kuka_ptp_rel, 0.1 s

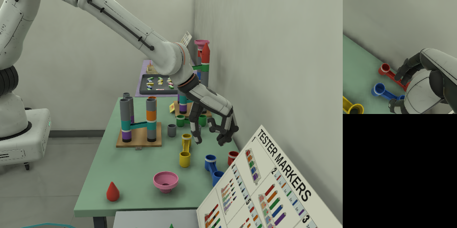R joints 25 29 96 15 24 -35, 703 -242 136, -2 0 -100, 98 -21 -2, 49, tips 21 31 176, 34 102 178, 9 101 178, -14 57 93, -31 56 84. Torso joints 528. Base. Camera 359 -988 556, 26 89 -38, 96 -28 0

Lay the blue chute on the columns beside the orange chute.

PTP_REL {A1 0.65, A2 1.93, A3 -1.27, A4 3.14, A5 0.00, A6 -4.42}
GRIP(48.4)
